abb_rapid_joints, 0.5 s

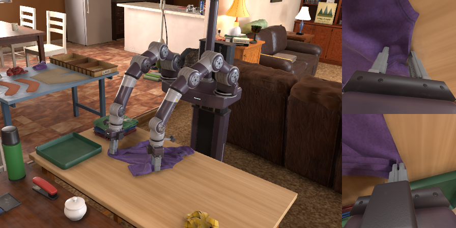R joints -4 58 35 50 -1 27 -85, 580 -154 835, 17 0 -99, 99 0 17, 4. L joints -13 55 44 45 0 35 -22, 520 84 818, 1 0 -100, 57 82 0, 48. Torso joints 790. Base. Camera 1603 943 1711, -74 -53 -40, -60 80 5
T_ROB_R: MoveAbsJ [-4.1,58.1,35.4,49.8,-1.2,26.7,-85.2], vmax, fine, tool0;
T_ROB_R: g_MoveTo 3.7;
T_ROB_L: MoveAbsJ [-12.8,55.3,44.2,45.0,0.0,34.8,-21.8], vmax, fine, tool0;
T_ROB_L: g_MoveTo 48.1;
Set_torso [790.2];
Set_base [0.0,0.0,0.0];

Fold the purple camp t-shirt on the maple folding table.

T_ROB_R: MoveAbsJ [-4.1,58.1,35.5,49.9,-1.2,26.7,-85.1], vmax, fine, tool0;
T_ROB_R: g_MoveTo 3.5;
T_ROB_L: MoveAbsJ [-12.9,55.5,44.1,44.9,0.0,34.9,-21.7], vmax, fine, tool0;
T_ROB_L: g_MoveTo 39.1;
